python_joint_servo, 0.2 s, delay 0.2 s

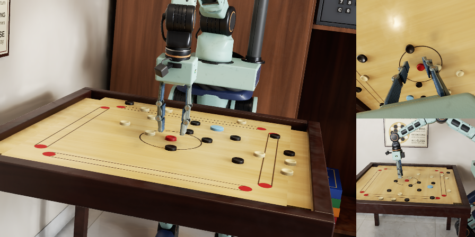R joints 9 56 16 65 -14 68 7, 631 -1 56, -12 1 -99, 0 -100 -1, 46. Torso joints 203. Base. Camera 1981 273 428, -95 -18 -25, -22 97 11
arm.servo_j([0.152, 0.973, 0.280, 1.136, -0.240, 1.185, 0.123])
arm.gripper.move(0.046)
torso.move(0.203)
base.move(0.000, 0.000, 0.000)

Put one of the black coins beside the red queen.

arm.servo_j([0.128, 0.994, 0.273, 1.094, -0.252, 1.088, 0.138])
